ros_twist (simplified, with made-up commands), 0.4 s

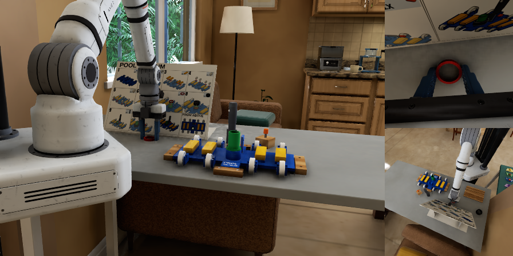R 397 370 832, 0 0 -100, 71 -71 0, 43. Base. Camera -60 -752 1169, 48 84 -24, 87 -49 2

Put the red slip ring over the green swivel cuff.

twist: {linear: {x: 0.004, y: -0.011, z: 0.025}, angular: {x: 0.00, y: 0.00, z: 0.00}}
gripper: {position: 0.032}
cmd_vel: {linear: {x: 0.000, y: 0.000}, angular: {z: 0.000}}
